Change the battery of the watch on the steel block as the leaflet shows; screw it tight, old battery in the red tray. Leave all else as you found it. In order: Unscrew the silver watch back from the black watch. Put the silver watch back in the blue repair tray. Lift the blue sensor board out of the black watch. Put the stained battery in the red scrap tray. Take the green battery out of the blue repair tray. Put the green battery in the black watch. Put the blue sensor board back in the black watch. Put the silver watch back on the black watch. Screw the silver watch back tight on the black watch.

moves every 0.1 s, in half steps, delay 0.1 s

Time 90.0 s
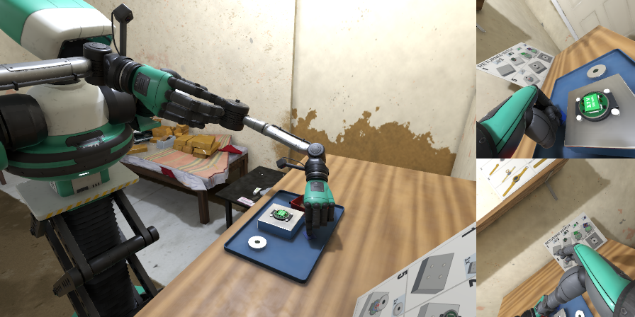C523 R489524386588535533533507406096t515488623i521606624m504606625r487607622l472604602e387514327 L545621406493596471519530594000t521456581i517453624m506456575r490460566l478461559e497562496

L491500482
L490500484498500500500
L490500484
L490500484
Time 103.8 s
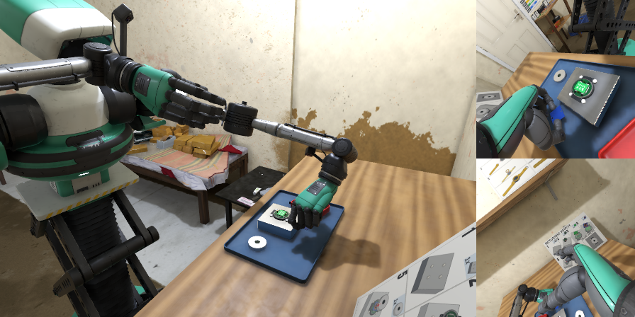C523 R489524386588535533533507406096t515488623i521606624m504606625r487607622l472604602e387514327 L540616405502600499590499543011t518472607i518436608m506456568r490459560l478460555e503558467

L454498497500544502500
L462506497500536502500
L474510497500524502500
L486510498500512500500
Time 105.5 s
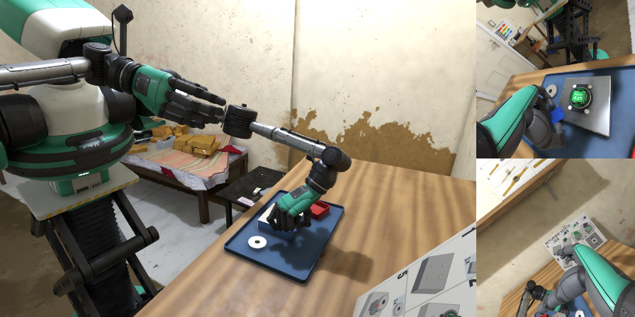C523 R489524386588535533533507406096t515488623i521606624m504606625r487607622l472604602e387514327 L532618404500600498599500516021t516478606i516427608m506457573r490459564l478460558e502560466

L500504500500498502500
L500504498500496504500r500501501l501501501
L502504498500496506500
L502504498498496506500
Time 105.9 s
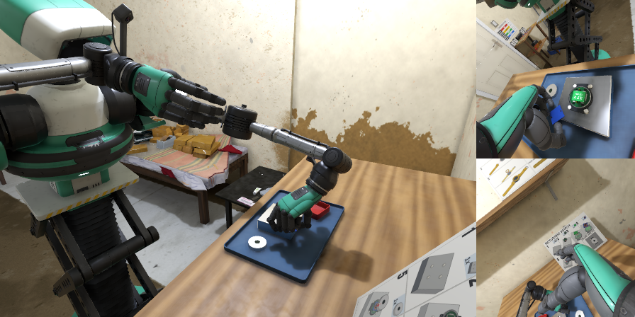C523 R489524386588535533533507406096t515488623i521606624m504606625r487607622l472604602e387514327 L532618404497600498598503518021t516478607i516427608m506456574r490460566l479461559e502560464

L500504498
hold
hold
L500500500
hold
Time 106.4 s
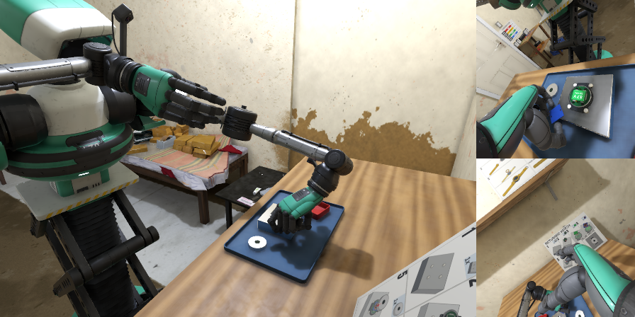C523 R489524386588535533533507406096t515488623i521606624m504606625r487607622l472604602e387514327 L532619404496600497598504519021t516478607i516427608m506456574r490460566l479461560e502561464

hold
L500500500502500502500
Lt501497500i501503500
Lt501495500i501506500
hold
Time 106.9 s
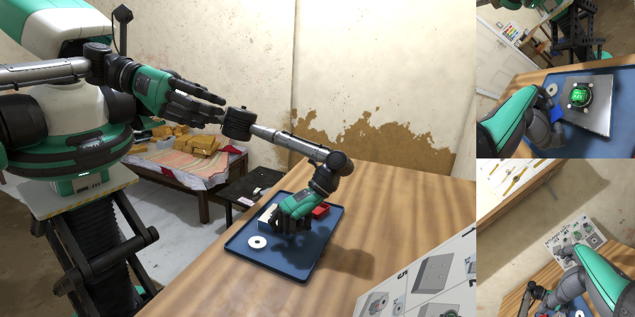C523 R489524386588535533533507406096t515488623i521606624m504606625r487607622l472604602e387514327 L532619403495600498598505519017t517476607i517430608m506456574r490460566l479461560e502561462

Li500506500
Li500506500
Lt499503500i500501499
Lt500500499i501501498m500500498r500500499l500500499
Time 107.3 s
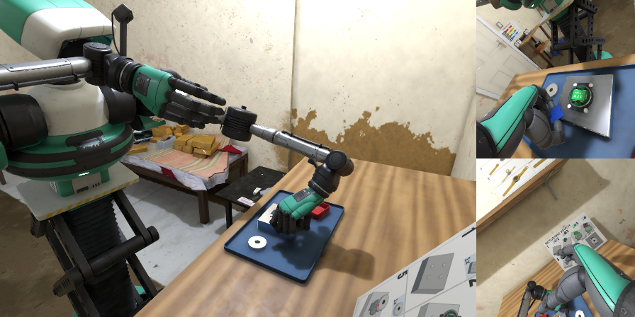C523 R489524386588535533533507406096t515488623i521606624m504606625r487607622l472604602e387514327 L532619404495600498598505519014t517475607i517435609m506457574r490460566l479461560e502561462

Lm500500497r500500497l500500498
Lt500497499i500503499m500500497l500500497
L500498500m500500497r500500497
L500496500m500500497l500499498
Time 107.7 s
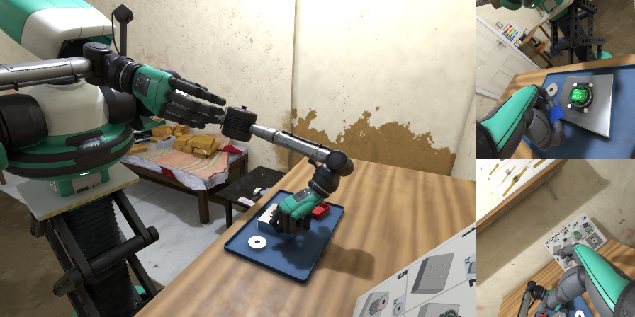C523 R489524386588535533533507406096t515488623i521606624m504606625r487607622l472604602e387514327 L532619404495600498598505519013t517474606i518435607m506456571r491460563l479461557e502561462

L500494498498500500500r499499498
L500494496494500498500t500499500i500503500l500499499
L502494492490500498500t500499500i500502500
L502494490486500498500t500499501i500501501m500500506r500501505l500501504e504496514
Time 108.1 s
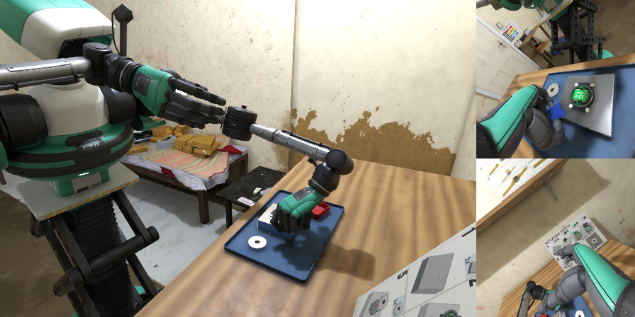C523 R489524386588535533533507406096t515488623i521606624m504606625r487607622l472604602e387514327 L532618403496600494598505519010t517472606i518439607m506457569r490459561l478460555e502560464

L500496492t500496501i500504501
Lt500495501
Lt501498500i500499500
L500498502i500496500
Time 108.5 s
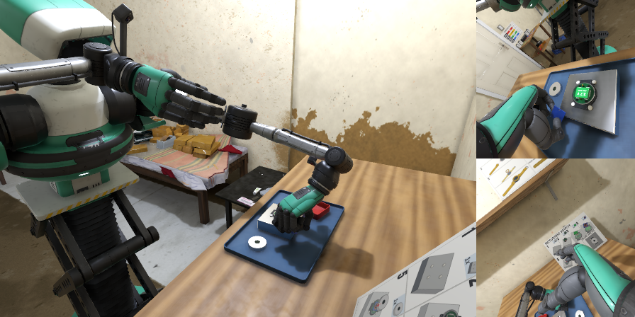C523 R489524386588535533533507406096t515488623i521606624m504606625r487607622l472604602e387514327 L533618401497599490598505519004t517468607i518441608m506457574r490460566l478461559e502560465

L500498504l501500500
L498500506
L498500506
Lt499506500i499494499
